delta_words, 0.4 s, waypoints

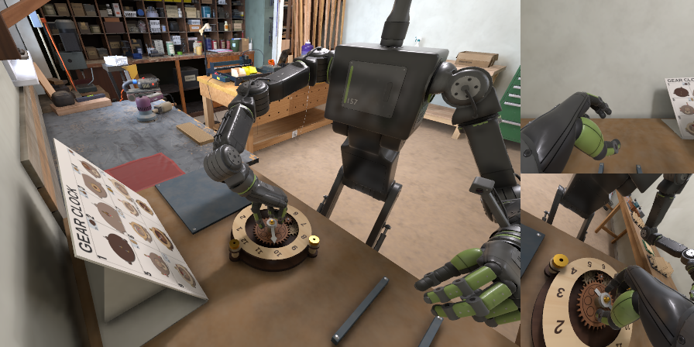R 37 456 467, 8 99 -12, 96 -5 27, 22, tips 15 22 125, 15 72 126, 7 44 67, -10 41 58, -22 39 53. L 255 333 201, -81 58 -7, 35 58 74, 50, tips 15 -15 124, 23 -79 126, 6 -79 125, -10 -41 66, -21 -39 59. Base. Camera 1362, 1 54 84, 100 -2 0

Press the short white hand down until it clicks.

R right 1 up 8 near 1 tipaway 4 tipleft 2 close 1t500499500i500499500m500499507r500500505l500500504 L right 0 tipaway 0t500500500i500500499m500500500r500500500l500500500
